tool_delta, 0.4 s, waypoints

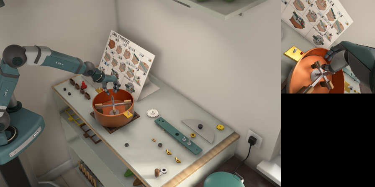R -203 1116 1367, 4 100 -4, 83 -1 55, 23, tips 15 28 125, 24 66 125, 6 66 125. Base. Camera 1270, -2 64 77, 100 4 0

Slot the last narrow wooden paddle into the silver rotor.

R500500500500500500499t500500500i500500500m500501500 B503500498
